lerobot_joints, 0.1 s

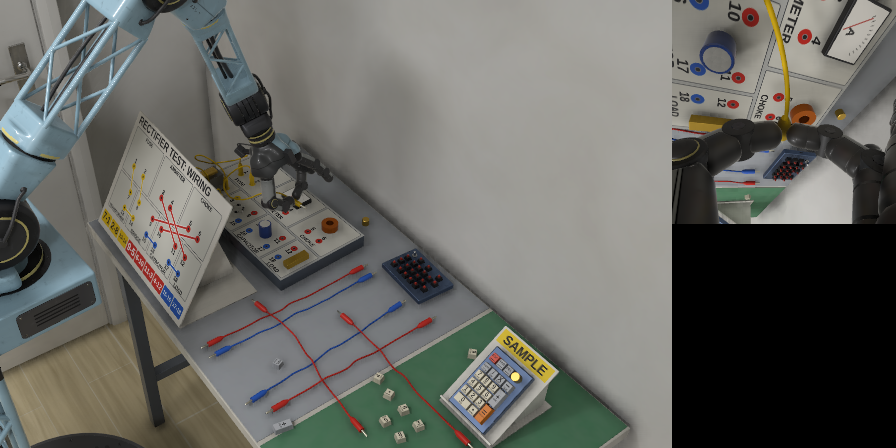R joints 6 40 17 116 -71 29 56, 704 6 120, 25 -25 -93, 94 28 18, 3, tips 0 -14 158, 30 107 171, 0 12 161, -30 95 176. Torso joints 580. Base. Camera -204 -1207 1358, 49 58 -65, 76 -64 1
{"j1.pos": 6.2, "j2.pos": 40.5, "j3.pos": 16.8, "j4.pos": 116.2, "j5.pos": -70.7, "j6.pos": 28.6, "j7.pos": 55.6, "grip.pos": 2, "thumb_x.pos": 0.0, "thumb_y.pos": -14.2, "thumb_z.pos": 158.2, "index_x.pos": 30.3, "index_y.pos": 107.4, "index_z.pos": 170.7, "middle_x.pos": 0.0, "middle_y.pos": 12.4, "middle_z.pos": 160.6, "ring_x.pos": -30.3, "ring_y.pos": 95.1, "ring_z.pos": 176.5, "t1.pos": 580.0, "forward.pos": 0.0, "left.pos": 0.0, "turn_left.pos": 0.0}

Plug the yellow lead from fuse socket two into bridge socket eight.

{"j1.pos": 12.6, "j2.pos": 39.4, "j3.pos": 24.2, "j4.pos": 114.7, "j5.pos": -59.6, "j6.pos": 30.3, "j7.pos": 43.7, "grip.pos": 0, "thumb_x.pos": 0.0, "thumb_y.pos": 2.3, "thumb_z.pos": 146.7, "index_x.pos": 30.3, "index_y.pos": 107.7, "index_z.pos": 170.8, "middle_x.pos": 0.0, "middle_y.pos": -13.1, "middle_z.pos": 143.1, "ring_x.pos": -30.3, "ring_y.pos": 94.8, "ring_z.pos": 176.7, "t1.pos": 580.0, "forward.pos": 0.1, "left.pos": 0.0, "turn_left.pos": 0.0}
